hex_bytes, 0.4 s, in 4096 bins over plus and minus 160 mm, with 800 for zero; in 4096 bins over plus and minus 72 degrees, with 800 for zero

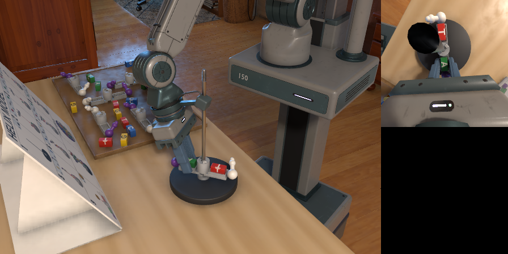R -10 554 725, 30 95 -12, -36 -1 -93, 22. Camera 598, -1 54 84, 100 1 0

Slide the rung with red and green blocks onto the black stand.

7FE8198058167FE7C0FFF
